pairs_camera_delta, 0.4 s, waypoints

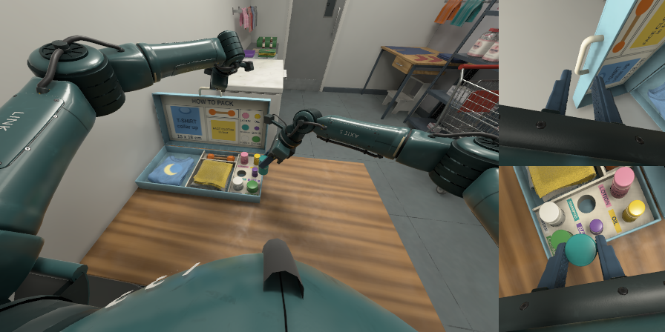R 53 -18 594, -49 49 72, 32 -67 67, 36. L -128 -305 601, -38 -9 92, -10 99 6, 28. Base. Head 8 45. Camera 552, 0 -71 -71

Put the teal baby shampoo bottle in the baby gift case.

R: position x=-80 y=-22 z=+38 rotation rx=+0.1 ry=-1.1 rz=-1.1 grip=-3 | L: position x=+0 y=+0 z=+0 | base forward=+0 left=+0 turn_left=+0.0 | head pan=+0.1 tilt=+0.0
